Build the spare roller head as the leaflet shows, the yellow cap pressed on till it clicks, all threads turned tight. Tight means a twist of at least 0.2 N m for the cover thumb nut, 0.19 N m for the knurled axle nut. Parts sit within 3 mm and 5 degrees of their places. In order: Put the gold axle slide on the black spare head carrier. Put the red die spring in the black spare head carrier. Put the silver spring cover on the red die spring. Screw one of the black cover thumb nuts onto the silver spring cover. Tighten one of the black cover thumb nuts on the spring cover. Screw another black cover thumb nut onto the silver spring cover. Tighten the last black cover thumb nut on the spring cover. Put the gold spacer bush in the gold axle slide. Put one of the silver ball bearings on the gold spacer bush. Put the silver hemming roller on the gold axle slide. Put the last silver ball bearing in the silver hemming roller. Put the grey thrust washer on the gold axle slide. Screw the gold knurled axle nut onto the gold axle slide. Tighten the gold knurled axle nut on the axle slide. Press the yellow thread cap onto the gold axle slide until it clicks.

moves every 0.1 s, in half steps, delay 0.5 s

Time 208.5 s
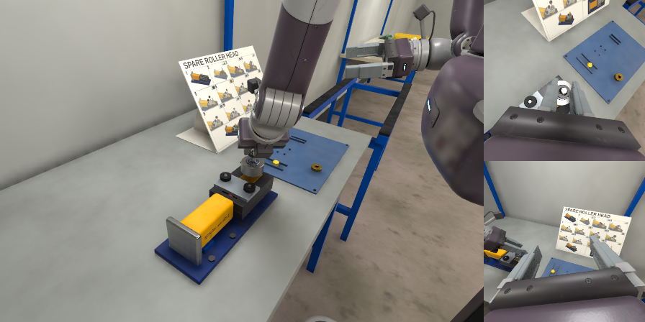C533 R566534419407522531525474593094e622458423 L513581385493574567599500510025e532472330

L501508496
hold
hold
L501498498500500500500
hold
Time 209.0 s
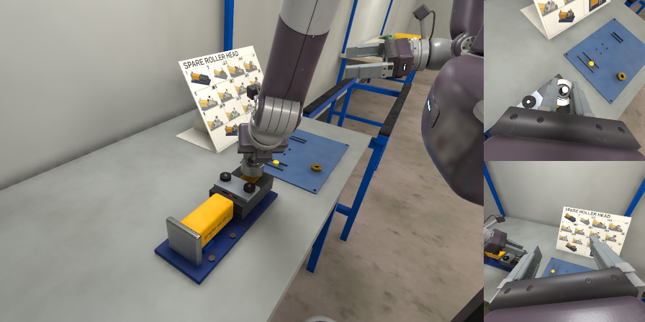C533 R566534419407522531525474593094e622458423 L513585385493574567599500510025e531476331

hold
hold
R501496498 L499498497500500500518
R501480498
R501466498 L501496498
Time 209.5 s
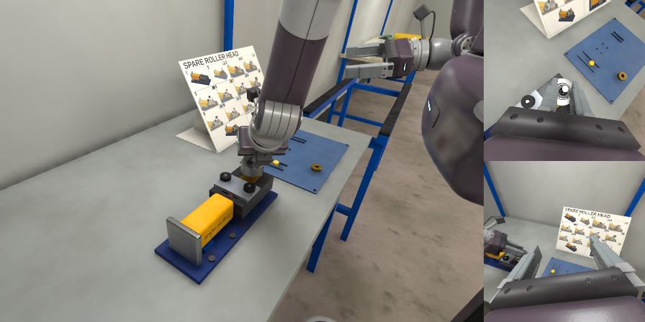C533 R566534419407522531525474593094e622458423 L513585385493574567599500511025e531476331

R504470499 L501482496
R514488507497502497500 L501466496
R540518531491510490500 L504456499497502501500
R562544552483518481500 L509454503496506501500
R571560562477524477500 L525468513492516499500
R571566562473528473500 L541488523487524500500
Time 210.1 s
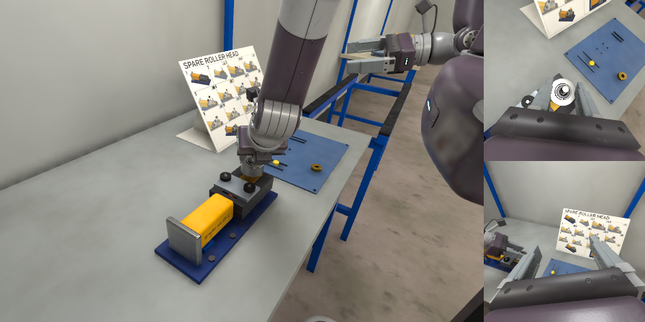C533 R566530420408522531525474593094e622453421 L513585385493574567599500511043e531476331

R567568561470532472500 L552508532483532500500
R564568557469532474500 L561522533478540501500
R567570556469532474500e498502510 L559526532478544503500
R569570557470532476500e496508511 L555528531479546505500
R559558549476526483500e500514519 L552528527478544507500e501506539
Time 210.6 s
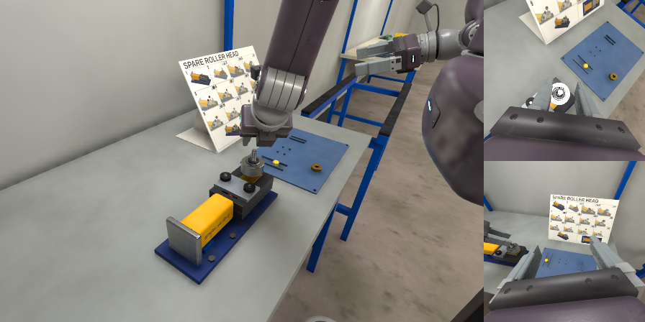C533 R578537430415537538534482592094e632450421 L516575386496576565600501505043e533466330

R545544535483518488500 L551528525478544509500
R529528521491512490500 L551528525481544512500
R516514510496506494500 L549530522481544512500
L547530523483544513500
L548530526484544515500
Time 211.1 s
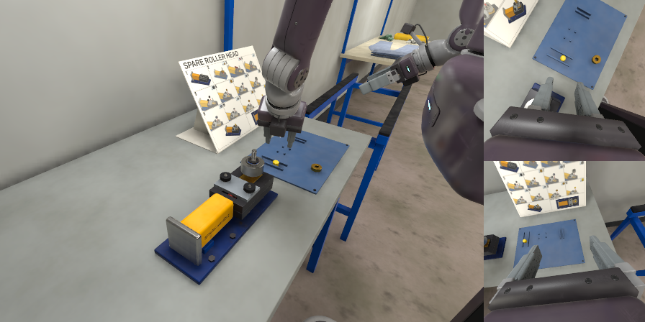C533 R597556447439566545558497582094e634451424 L531580395515588546594501467043e535466345

L550530527486544516500
L552534527489544519500
L553538530490542522500
L556542529491540520500
L545538523494534517500
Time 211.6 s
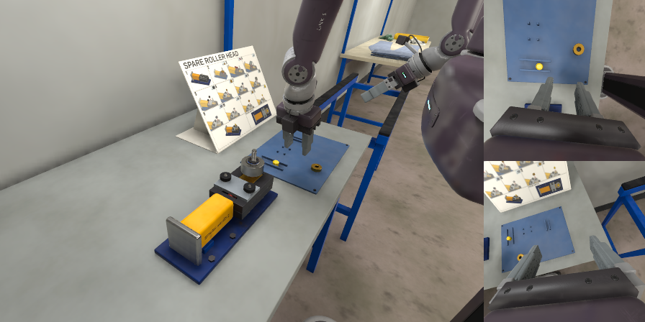C533 R604564453448573544565500576094e635453428 L546590403518597517569500428043e545472366

L532530518498524512500
L518518509501512504500
L506510500
L499504497502500501500
L499502497
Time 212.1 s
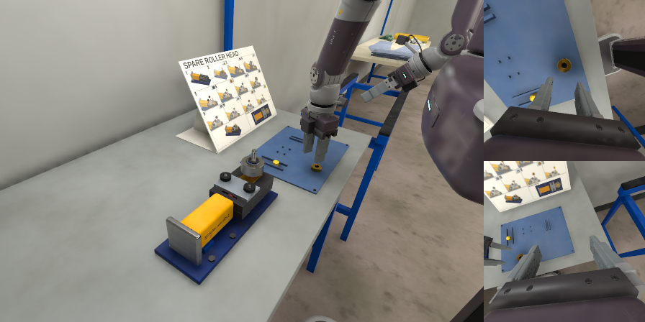C533 R604564453448573544565500576094e635453428 L560600411505600501538499408043e559484373

hold
hold
hold
hold
hold
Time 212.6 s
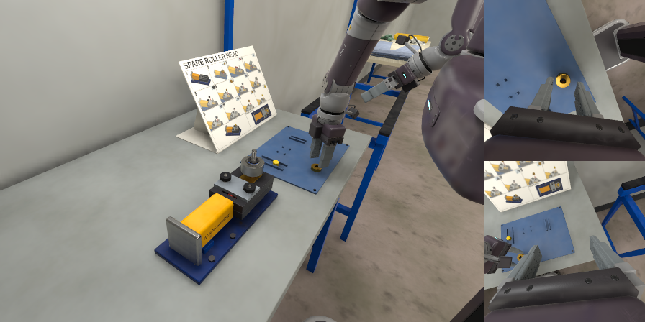C533 R604564453448573544565500576094e635453428 L564606413500600500527500404043e564490374

hold
R499496496 L499500497
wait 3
L498508499
L497520501
L500524500
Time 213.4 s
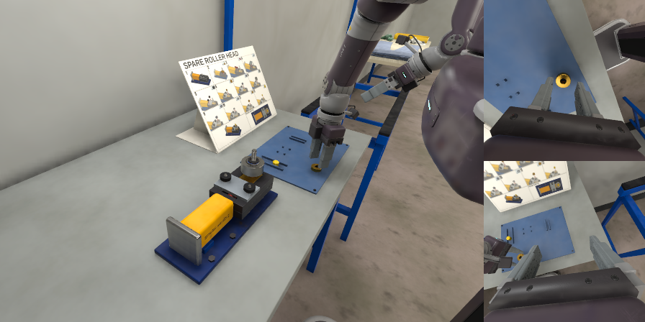C533 R604564453448573544565500576094e635453427 L564606414500600500528500404043e564491374

L501520498
L500512500
L501506498
L501502498
hold
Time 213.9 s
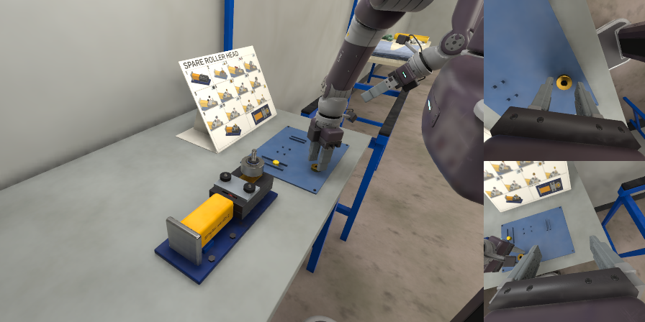C533 R604563453448573544565500576094e635453427 L564609414500600500528500404043e564494374

hold
L499498497500500500478
hold
hold
hold
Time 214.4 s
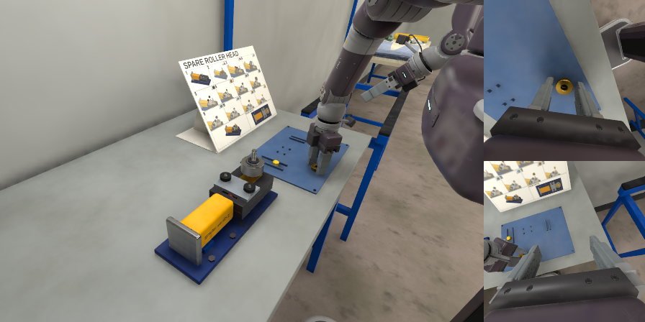C533 R604563453448573544565500576094e635453427 L564612414500600500528500404043e564497374

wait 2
L501496498
L499488497
L498478495500496500500
L484466486500486500500
L468456476500476500500
L455448467500464500500
L444446461498454499500
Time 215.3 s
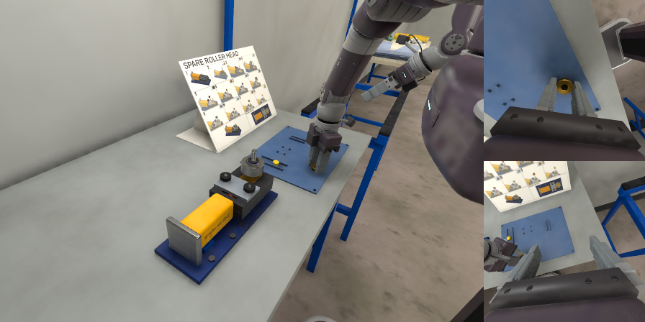C533 R604563453448573544565500576094e635453427 L563612414500600500528500404031e564497374

L442450460498450499500
L446454461498450499500
R501498496 L449458465498450499500
L449460465498450499500
L450462463499450502500
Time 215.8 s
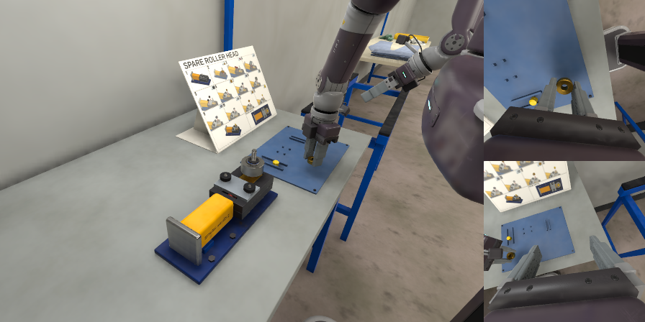C533 R604563453448573544565500576094e635453427 L557602410500600501545501410031e559485373

L450462463499448502500
L449462465498448499500
L448462462498450499500
L442462460499450502500
L439462457499450502500
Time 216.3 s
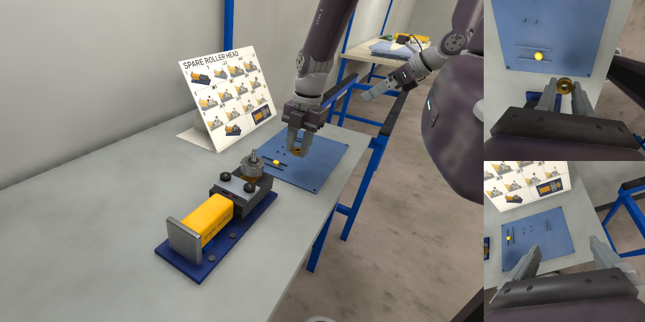C533 R604564453448573544565500576094e635453427 L542590400501600500581500441031e548471368

L436466453498454499500
L435472455498458499500
L454486468499472502500
L477500481499486502500
L493506491
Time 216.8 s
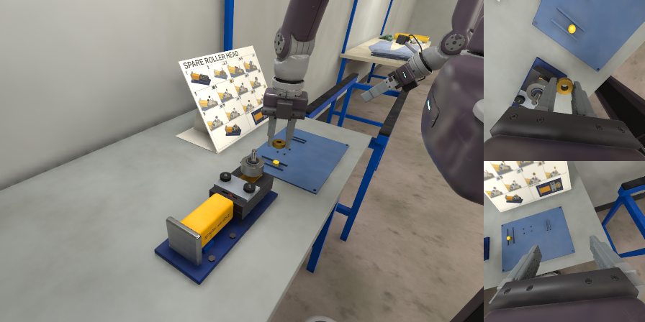C533 R604563453448573544565500576094e635453427 L527580391500600501599500486031e539461361

L499506497500498500500
L501504498
L499502496
L499500496
hold
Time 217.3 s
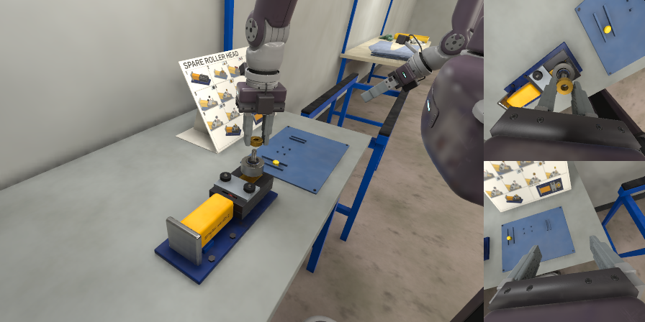C533 R604563452448573544565500576094e635453427 L513575382500600500598500518031e530456354

hold
hold
hold
hold
hold
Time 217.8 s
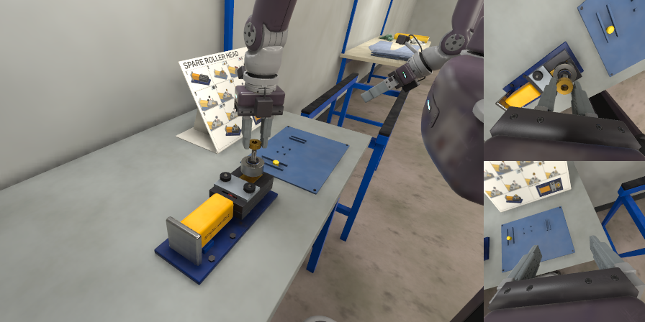C533 R604563452448573544565500576094e635453427 L513576382500600500598500519031e530457354

hold
L501500498
L500502500
L500506500
L501508498
L501508496
L501508496
L501512498
L501510498
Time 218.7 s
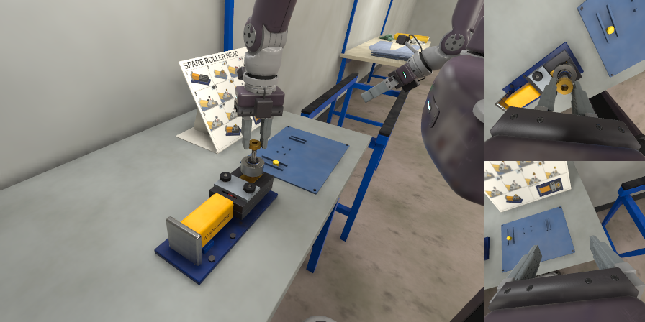C533 R604563452448573544565500576094e635453427 L513577382500600500598500519031e530458354

L501508498
L501510498
L501510498
L499508497
L499506497
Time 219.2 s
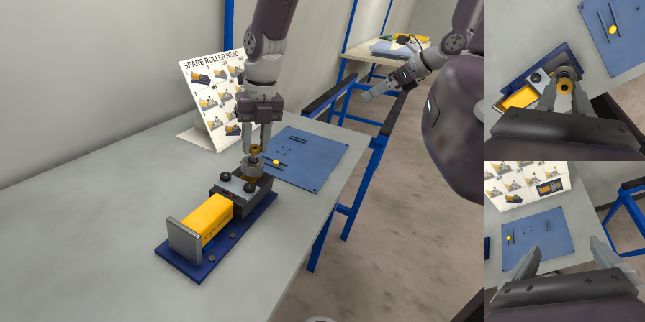C533 R604563452448573544565500576094e635453427 L513580382500600500598500519031e529460355

L501498498
hold
hold
hold
hold
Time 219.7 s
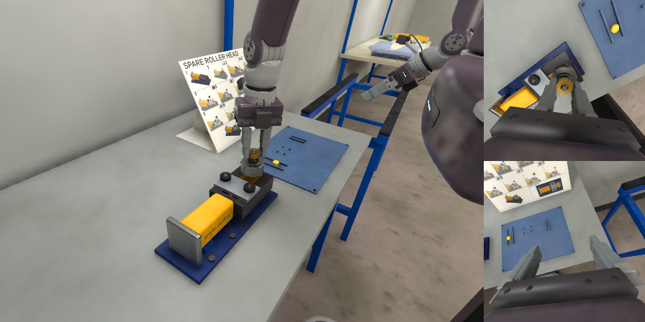C533 R604563452448573544565500576094e635453427 L513583382500600500598500519031e529463356

hold
L498498499500534500500
L498498499500568500500
L501498498502588501500
L501498498502600501500
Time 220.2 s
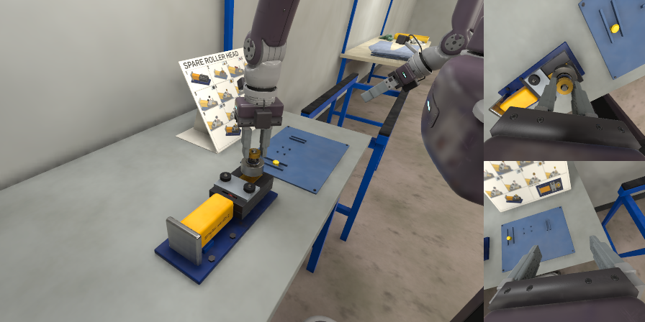C533 R604563452448573544565500576094e635453427 L513583382500600500598500519031e529462356

L501498498500606500500
L501498498500606500500
L501498498500606500500
L503498499500606500500
L503498497500606500500
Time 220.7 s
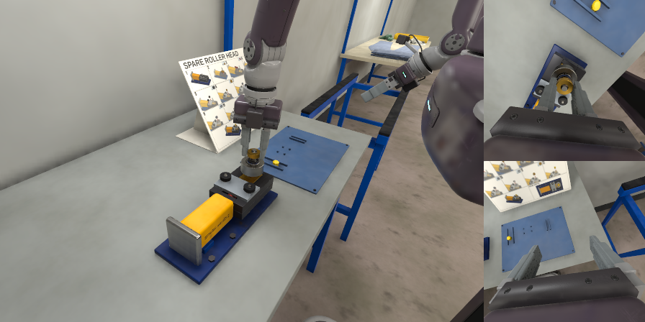C533 R604563452448573544565500576094e635453427 L513583382500600500594500465031e529463356

L503498497502606501500
L501498496500606500500
L501498496499606502500
L501498496500606500500
L501498496500606500500
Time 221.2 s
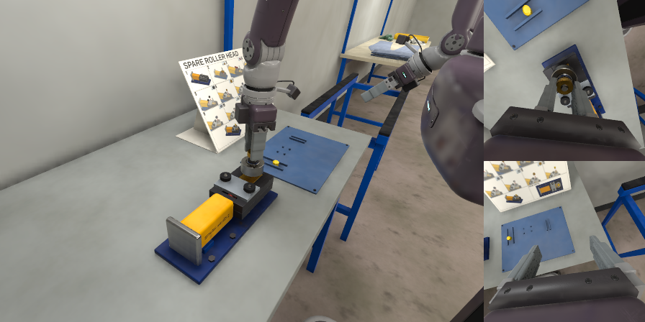C533 R604563452448573544565500576094e635453427 L513583382500600500519500402031e529463356

L502498494500606500500
L502498494500606500500
L500498494500606500500
L500498494499606502500
L500498494501606503500
